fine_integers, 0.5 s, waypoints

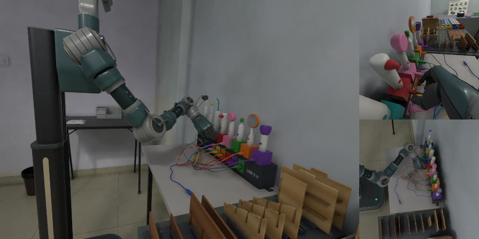R 630 -77 128, 63 4 -77, -8 -99 -11, 14, tips 15 26 124, 15 67 125, 6 43 70, -10 41 63, -21 39 57. Base. Camera 153 -820 355, 35 92 -17, 94 -34 6
63039,-7722,12814,-28826,1657,-10254,1427,1491,2559,12411,1527,6683,12524,644,4289,7011,-1033,4056,6322,-2143,3892,5669,0,0,0

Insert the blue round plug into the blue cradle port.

56111,-11687,15520,-31429,-4935,-8532,1259,1480,2716,12444,1487,6695,12506,604,4330,7405,-1032,4065,6512,-2131,3889,5904,13,7,1
